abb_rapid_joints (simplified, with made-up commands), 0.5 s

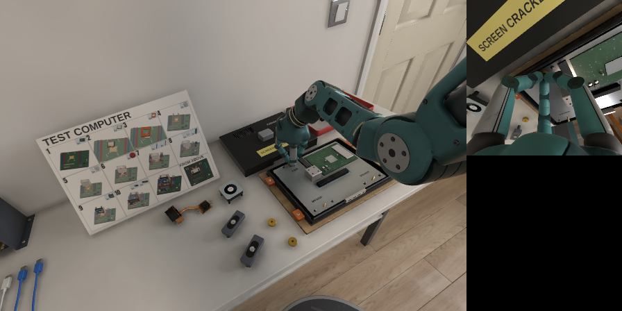R joints -33 14 70 31 -57 125, 410 267 49, 0 -1 -100, -24 -97 1, 4, tips 0 -11 152, 8 5 151, -9 5 151. Torso joints 829. Base. Camera -113 183 559, 65 36 -67, 37 -92 -13
MoveAbsJ [-32.6,14.1,70.0,31.3,-57.5,125.5], v10, fine, tool0;
g_MoveTo 3.6;
Set_thumb [0.0,-11.3,152.5];
Set_index [7.9,4.6,151.5];
Set_middle [-8.5,4.9,151.5];
Set_torso [829.2];
Set_base [0.0,0.0,0.0];

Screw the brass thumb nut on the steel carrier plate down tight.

MoveAbsJ [-37.9,11.1,72.6,6.8,-44.1,169.2], v200, fine, tool0;
g_MoveTo 8.3;
Set_thumb [0.0,-10.4,152.5];
Set_index [12.0,7.6,154.9];
Set_middle [-10.5,5.9,154.4];
Set_base [-0.2,0.0,0.0];
